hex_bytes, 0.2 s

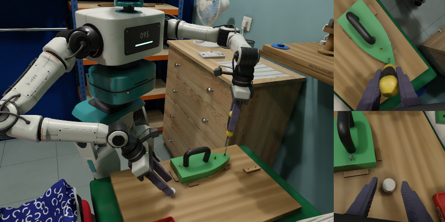R 47 627 617, 62 79 5, 9 0 -100, 51. L 274 483 791, 0 100 0, 14 0 99, 29. Base. Camera 1395, 3 49 87, 100 -7 0

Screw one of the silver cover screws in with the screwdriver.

80080080080080080099A7FF7FE7FA7FE80169EFFF800800800
